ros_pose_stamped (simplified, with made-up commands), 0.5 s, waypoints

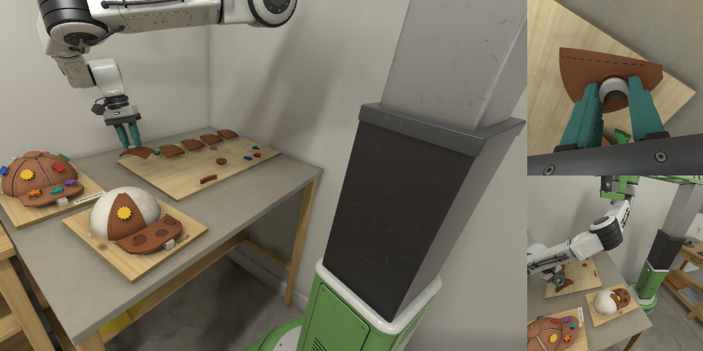R 683 245 952, -19 -14 -97, 55 81 -22, 28. Base. Camera -221 407 1304, 68 -56 -47, -60 -80 8
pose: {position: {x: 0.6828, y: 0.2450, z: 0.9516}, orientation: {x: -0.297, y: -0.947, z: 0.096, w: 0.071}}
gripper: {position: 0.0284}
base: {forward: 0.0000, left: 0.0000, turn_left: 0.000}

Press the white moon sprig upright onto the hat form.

pose: {position: {x: 0.6296, y: 0.2841, z: 0.9638}, orientation: {x: 0.060, y: -0.980, z: 0.119, w: 0.147}}
gripper: {position: 0.0007}
base: {forward: 0.0001, left: 0.0001, turn_left: 0.000}
